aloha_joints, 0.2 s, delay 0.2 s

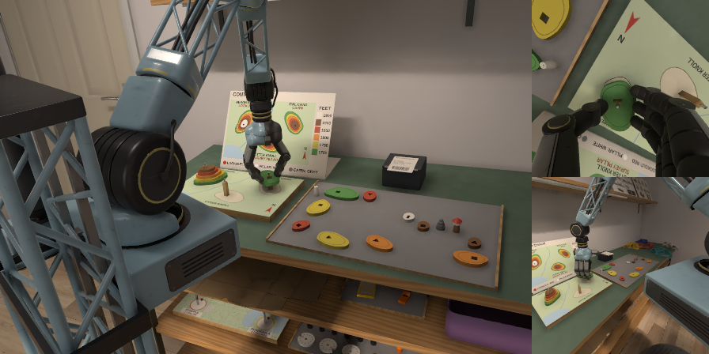R joints -14 44 20 106 -24 35 -94, 629 312 85, 0 0 -100, -79 61 0, 41, tips 0 -33 176, 30 24 177, 0 31 178, -30 30 178. Torso joints 565. Base. Camera -219 -661 661, 59 69 -42, 73 -68 -9
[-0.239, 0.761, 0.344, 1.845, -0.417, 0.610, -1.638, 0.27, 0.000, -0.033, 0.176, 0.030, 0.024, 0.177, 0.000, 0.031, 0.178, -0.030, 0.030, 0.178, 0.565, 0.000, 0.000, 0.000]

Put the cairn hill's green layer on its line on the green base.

[-0.257, 0.803, 0.320, 1.842, -0.435, 0.566, -1.624, 0.17, 0.000, -0.025, 0.174, 0.030, 0.024, 0.177, 0.000, 0.027, 0.177, -0.030, 0.025, 0.177, 0.565, 0.000, 0.000, 0.000]
